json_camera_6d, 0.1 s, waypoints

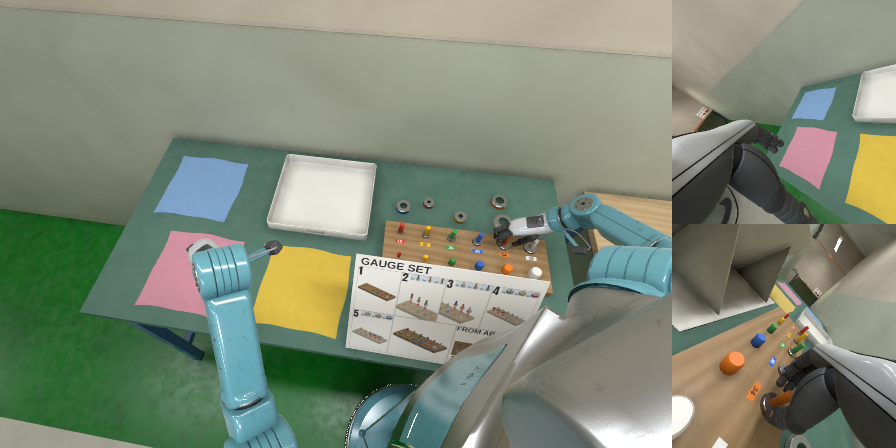R 504 53 1047, -6 45 89, -98 -17 2, 29, tips 15 25 124, 21 69 125, 4 69 125. L -220 97 698, 2 52 86, 75 56 -36, 96, tips 15 12 123, 21 -106 124, 4 -106 125. Base. Camera 1834, -2 -52 -86
{"right": {"position": [0.504, 0.053, 1.047], "rotation": [-0.167, 0.875, -0.455, -0.984, -0.174, 0.025], "gripper": 0.029, "thumb": [0.015, 0.025, 0.124], "index": [0.021, 0.069, 0.125], "middle": [0.004, 0.069, 0.125]}, "left": {"position": [-0.220, 0.097, 0.698], "rotation": [0.663, -0.647, 0.377, 0.749, 0.560, -0.355], "gripper": 0.096, "thumb": [0.015, 0.012, 0.123], "index": [0.021, -0.106, 0.124], "middle": [0.004, -0.106, 0.125]}, "base": [0.000, 0.000, 0.000]}

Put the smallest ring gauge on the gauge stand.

{"right": {"position": [0.504, 0.045, 1.035], "rotation": [-0.166, 0.872, -0.461, -0.985, -0.173, 0.028], "gripper": 0.032, "thumb": [0.015, 0.022, 0.124], "index": [0.021, 0.071, 0.125], "middle": [0.004, 0.071, 0.125]}, "left": {"position": [-0.220, 0.097, 0.698], "rotation": [0.663, -0.647, 0.377, 0.749, 0.560, -0.355], "gripper": 0.096, "thumb": [0.015, 0.012, 0.123], "index": [0.021, -0.106, 0.124], "middle": [0.004, -0.106, 0.125]}, "base": [0.000, 0.000, 0.000]}
